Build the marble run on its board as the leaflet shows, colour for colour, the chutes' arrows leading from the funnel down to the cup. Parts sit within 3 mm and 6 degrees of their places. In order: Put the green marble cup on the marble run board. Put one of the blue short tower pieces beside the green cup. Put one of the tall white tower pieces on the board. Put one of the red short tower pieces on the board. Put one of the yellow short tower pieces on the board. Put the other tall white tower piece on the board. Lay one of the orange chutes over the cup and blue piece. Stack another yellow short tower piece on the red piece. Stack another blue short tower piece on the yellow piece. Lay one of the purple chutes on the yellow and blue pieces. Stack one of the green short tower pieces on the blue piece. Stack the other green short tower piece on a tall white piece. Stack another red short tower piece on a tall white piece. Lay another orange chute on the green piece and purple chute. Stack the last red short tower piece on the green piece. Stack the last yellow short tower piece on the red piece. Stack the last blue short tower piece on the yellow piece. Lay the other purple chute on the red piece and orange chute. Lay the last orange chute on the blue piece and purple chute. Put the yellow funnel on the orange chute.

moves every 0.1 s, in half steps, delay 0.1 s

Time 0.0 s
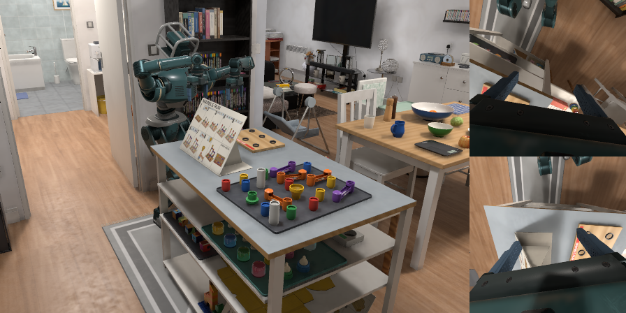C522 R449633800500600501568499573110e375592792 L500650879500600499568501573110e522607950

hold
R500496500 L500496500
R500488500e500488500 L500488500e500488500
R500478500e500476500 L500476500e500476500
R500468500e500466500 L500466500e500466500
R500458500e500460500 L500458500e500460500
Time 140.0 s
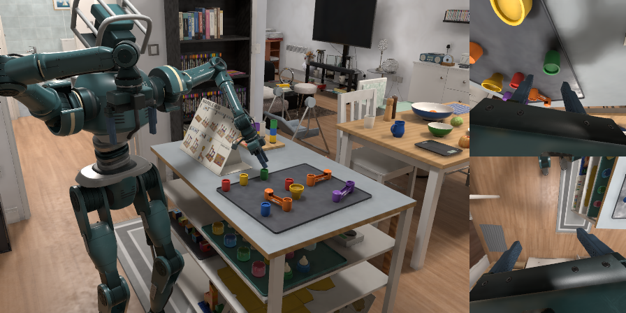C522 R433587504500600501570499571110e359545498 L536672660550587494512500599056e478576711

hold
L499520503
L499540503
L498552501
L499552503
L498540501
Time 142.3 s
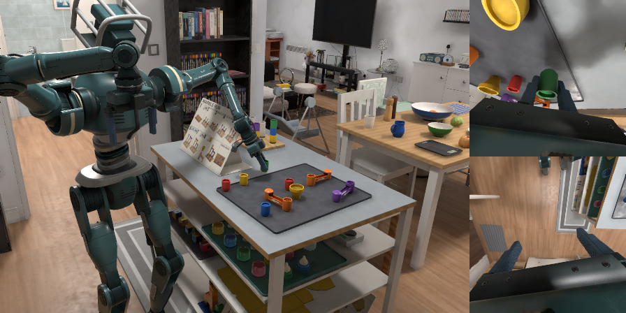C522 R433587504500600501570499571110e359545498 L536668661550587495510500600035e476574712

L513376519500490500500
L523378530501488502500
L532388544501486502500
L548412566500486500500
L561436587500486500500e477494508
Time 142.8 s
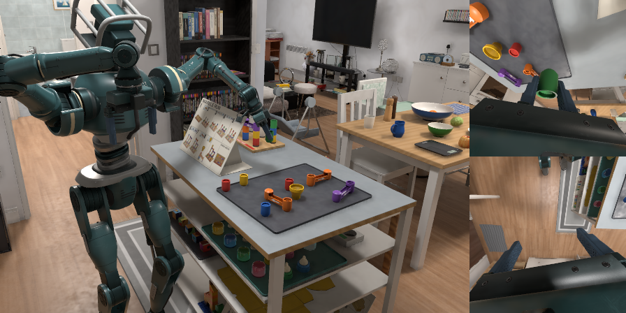C522 R433587504500600501570499571110e359545498 L543638671549587501498500600035e463564717

L569466599500486500500
L574488606500484500500
L574500608502484499500
L574502608501486497500
L575502610501486497500
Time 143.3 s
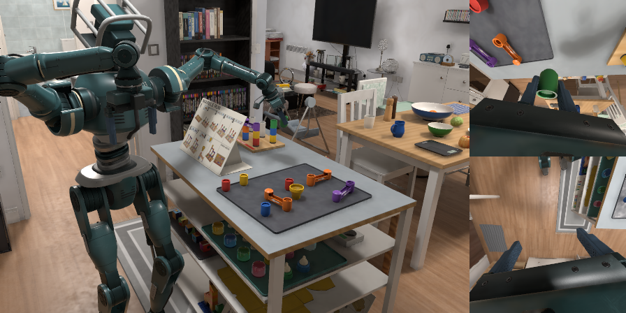C522 R433587504500600501570499571110e359545498 L561633697548587507486500599035e464566716

L574500608501488497500
L572500602502490499500
L565502594502490499500
L553502575
L539500552503496497500
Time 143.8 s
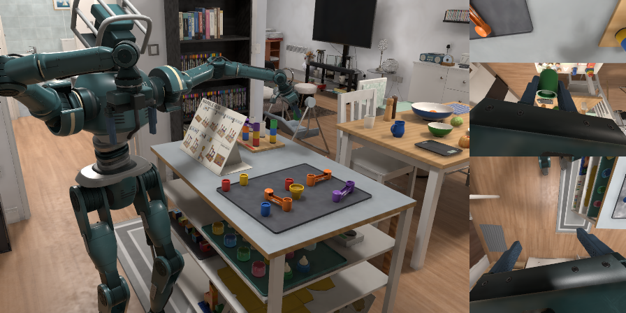C522 R433587505500600501570499571110e359545498 L581633726548587511476501597035e480577710

L520500527
L507500508502498499500
hold
hold
B499500500
B490503504
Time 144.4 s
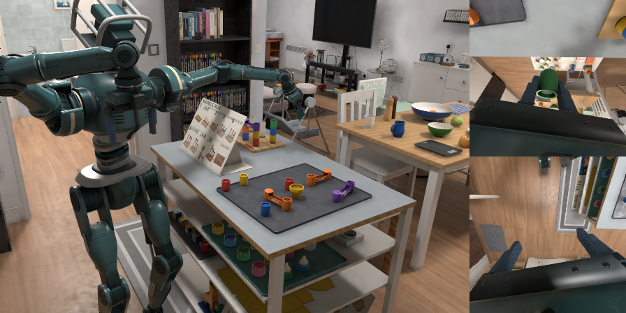C522 R433587504500600501570499571110e359545498 L583633730548587513475500597035e483579708

B476507511
B462511517
B456513519
B458512518
B469509514
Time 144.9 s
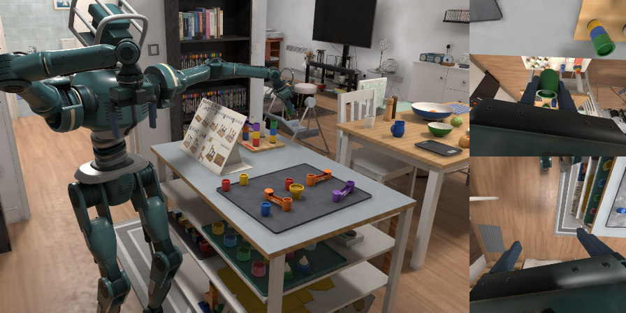C522 R429586523500600501566499575110e356545514 L568633755548587515470500595035e468579730

B485505507
B491504505
B482507509
B467512515
B458515519
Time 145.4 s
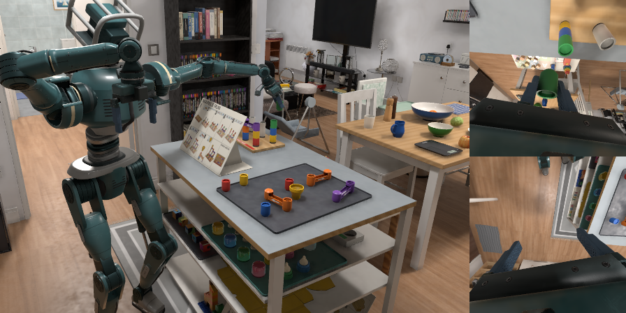C522 R428588533500600502564499577110e354545524 L558633771547587518466499594035e458579744

B458515518
B466513515
B481507508
hold
hold
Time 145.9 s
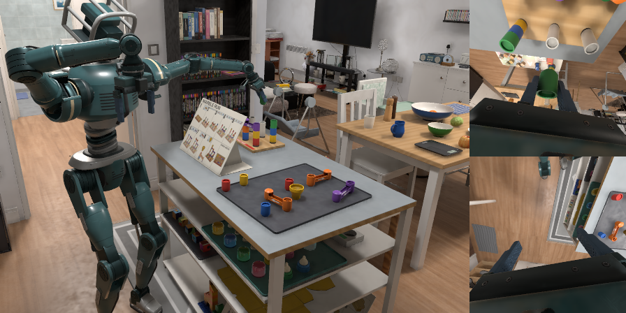C522 R423586554500600501559499580110e351545536 L541633798546587519461500592035e445579761

hold
hold
hold
hold
hold
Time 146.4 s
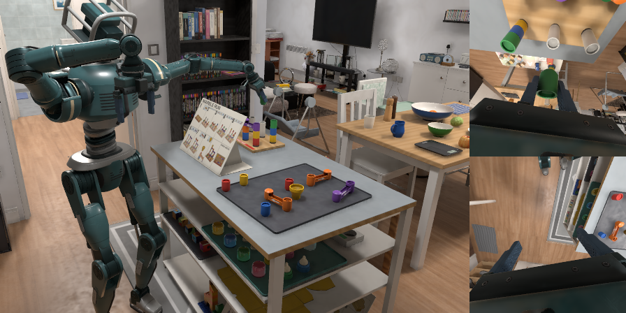C522 R424587553500600501560499580110e351545536 L542633796546587519461500592035e446579761

L500522500
L499546503
L501568502
L500576500
L500562500
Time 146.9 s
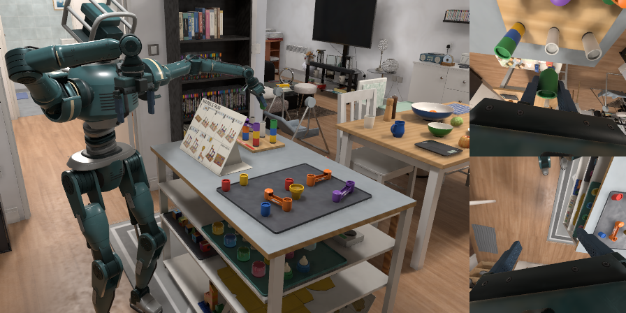C522 R424587552500600501560499580110e351545536 L542645796546587519461500592035e448581759

L498542501
L498522501
L500508500
hold
hold
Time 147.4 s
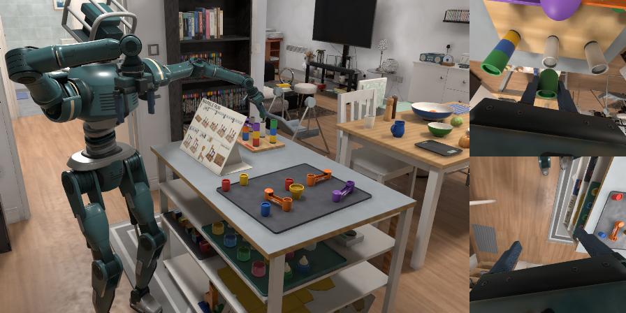C522 R424587552500600501560499580110e351545536 L542653797546587519461500592035e450583758

hold
L499512498
L499524498
L500530500
L500528500
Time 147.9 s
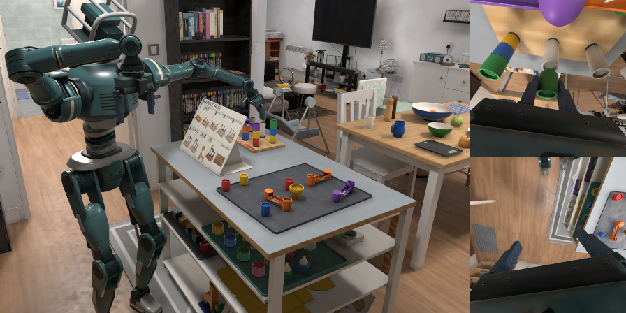C522 R424587552500600501560499580110e351545536 L542657796546587519461500592035e451584757

L502524499
L500516500
L500512500
L500508500
hold
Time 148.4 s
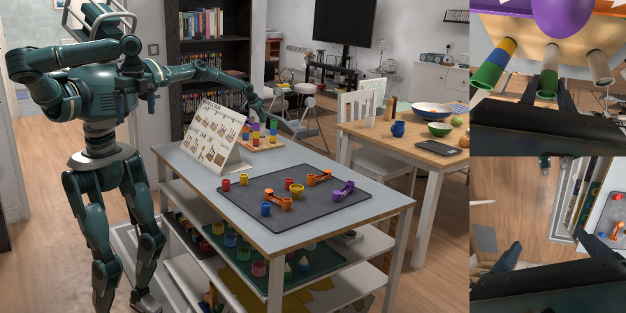C522 R424587552500600501560499580110e351545536 L542661796546587519461500592035e453586756

hold
hold
L500502500500500500521
hold
hold
hold
